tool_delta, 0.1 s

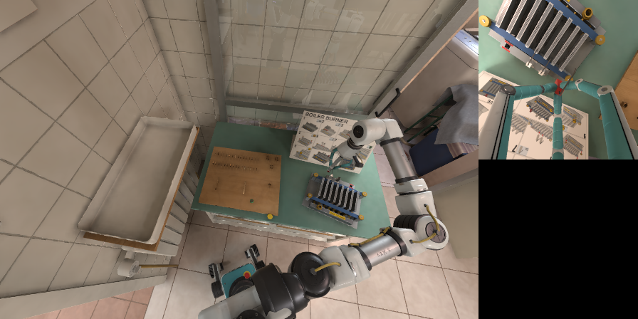R 464 809 423, -1 100 0, -94 0 34, 7, tips 0 -8 197, 10 5 199, -9 4 199. Base. Camera 986, 0 86 50, 100 1 0

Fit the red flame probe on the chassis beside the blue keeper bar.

R497421500501500507505t500513495i475489489m525490489 B500500500
